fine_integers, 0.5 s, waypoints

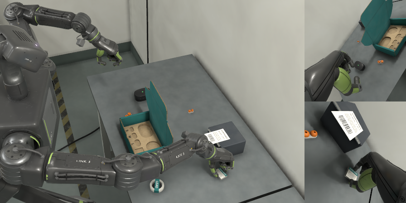R 710 -72 17, 13 -24 -96, 89 45 0, 15, tips 14 25 124, 15 66 125, 6 43 72, -10 40 64, -21 39 58. L 295 366 224, -1 1 -100, -99 17 1, 16, tips 17 -25 107, 17 -69 108, 6 -43 74, -10 -40 66, -21 -39 60. Base. Camera 386 -915 1165, 5 74 -67, 100 -8 0
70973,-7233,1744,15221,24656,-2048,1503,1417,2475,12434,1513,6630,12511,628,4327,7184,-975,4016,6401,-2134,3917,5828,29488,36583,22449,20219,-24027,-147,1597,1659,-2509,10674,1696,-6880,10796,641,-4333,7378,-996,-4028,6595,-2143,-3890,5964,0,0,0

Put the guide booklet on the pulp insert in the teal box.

66401,-8233,11068,15258,24732,-2026,3,1503,3183,12284,1581,6093,12378,628,4327,6884,-968,4108,6034,-2077,4020,5471,29491,36647,22440,20268,-24056,-84,1630,1656,-2517,10673,1649,-6877,10784,642,-4335,7389,-998,-4031,6642,-2077,-3942,5987,-8,33,0
